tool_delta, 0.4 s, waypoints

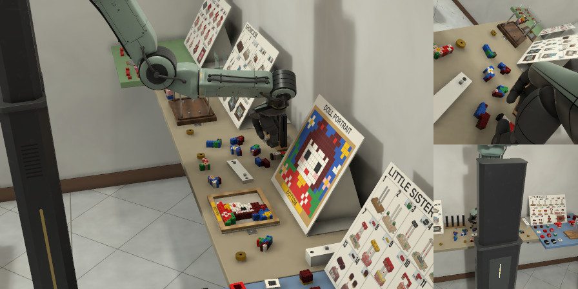R 112 861 1830, 10 99 7, -37 -2 93, 20, tips 22 29 128, 23 83 131, 8 53 90, -13 49 80. Base. Camera 940, -2 43 90, 100 5 0

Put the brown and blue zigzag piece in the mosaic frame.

R507500564500499498501t500500500i500500500m500500499r500501499 B500500500
